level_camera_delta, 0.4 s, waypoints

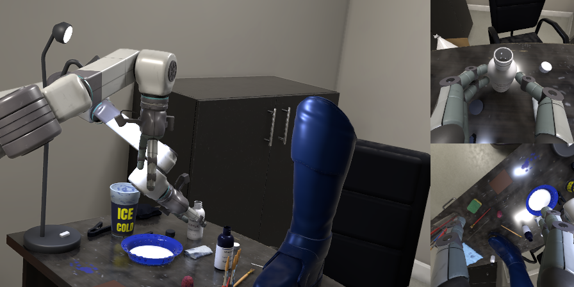R -104 439 1412, 0 100 0, -18 0 98, 126, tips 0 -75 146, 12 74 147, -12 74 147. L 12 672 1768, 58 62 53, 68 0 -74, 44, tips 0 31 146, 12 -31 147, -12 -30 147. Camera 730, 3 24 97, 99 -11 0

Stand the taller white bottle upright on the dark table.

R500500500500500500500 L486446487500500500536t500518500i500483500m500482500
